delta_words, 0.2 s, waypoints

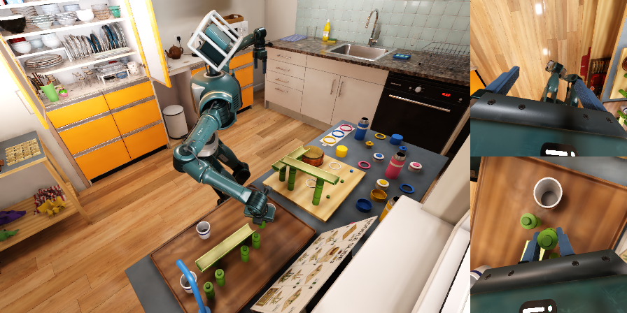R 59 810 605, 12 92 36, 95 0 -31, 31. L 130 508 1552, 1 100 0, 37 -1 -93, 110. Base. Camera 896, -4 62 79, 100 6 0

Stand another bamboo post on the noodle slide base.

R right 19 up 40 away 11 tipaway 1 cw 2 close 7 L right 0 B500500500
